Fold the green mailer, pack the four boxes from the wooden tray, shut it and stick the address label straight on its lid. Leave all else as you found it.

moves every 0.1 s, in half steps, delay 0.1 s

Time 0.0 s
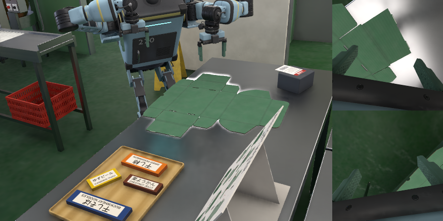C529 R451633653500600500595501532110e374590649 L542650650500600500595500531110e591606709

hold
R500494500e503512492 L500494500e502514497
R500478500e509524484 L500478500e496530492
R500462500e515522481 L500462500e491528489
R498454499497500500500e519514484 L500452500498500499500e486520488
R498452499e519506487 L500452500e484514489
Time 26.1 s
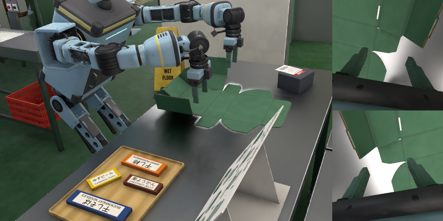C529 R521651543502600507546493589075e442601534 L561650618496600494546507589075e518601685

R504594501e499540502 L501594498
R502592501e496542502 L498592499
R500570500 L500568500
R500532500 L500532500
hold
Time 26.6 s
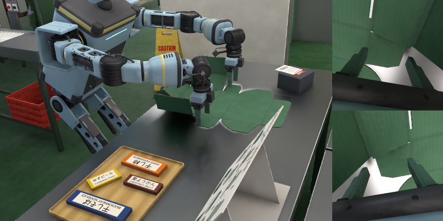C529 R522673543502600506546493589075e443612536 L562672617497600494545507589075e518613683

hold
hold
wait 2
L498498499
hold
hold
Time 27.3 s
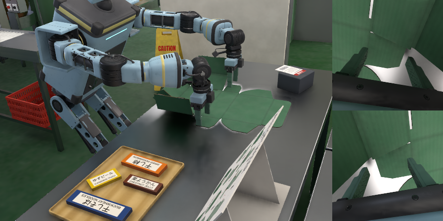C529 R522673543503600506546493589075e443612536 L562672617497600493545507589075e518613683

R500502500 L501504498
R505520503 L506522502
R511538508 L508536506500502500500
R510532507 L505532503
R505514506 L501514496
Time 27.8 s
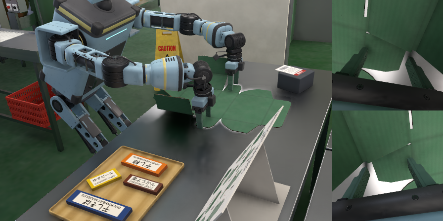C529 R523678544503600507546493589075e444615538 L563676618497600494546507589074e517615683

R508508510 L495510489
R510508517 L493510483
R510506517 L493508483
R506502512 L493506485e500496493
R504492508504500498500 L494496488
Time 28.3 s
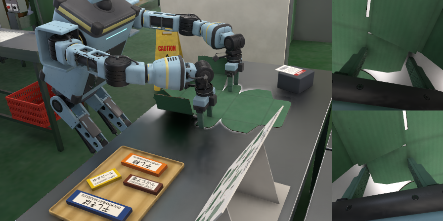C529 R525678546502600505546495589075e446615540 L562677617498600495546505589076e517616680

R504480505 L494482488
R504464508 L495464489
R507454517 L491454484
R512452525 L487454476
R513458524 L487458476
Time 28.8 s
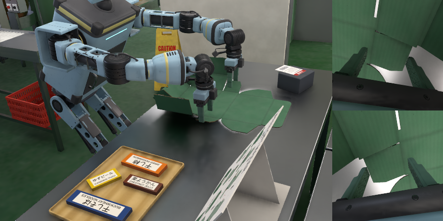C529 R525670547503600505546494588076e446612540 L561669614498600494546506589076e517612680

R500486500 L500486500
R485518472 L515518528499500502500
R482540466e480514479 L518540534
R491546481 L509546519
R498542496 L501542506
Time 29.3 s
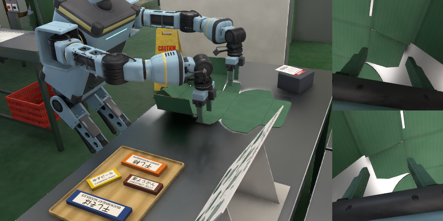C529 R524672544503600506546493589075e444612538 L563671617497600494546507589075e518612682

R502532504 L498532496
R506516512 L495516487
R509504516 L493504483
R508492513 L491496484
R504484508 L494486488
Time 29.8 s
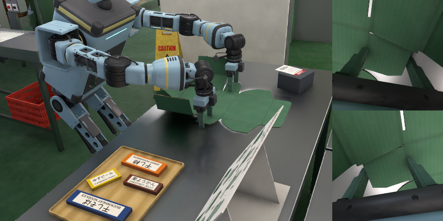C529 R525678547503600506546493589075e445615540 L562676616497600494546506589075e516615680

R506472512 L494472488
R509462519 L491460481
R514456529 L485456472e499472484
R518458534500500500486 L482458466499500502486
R519466535 L480464462
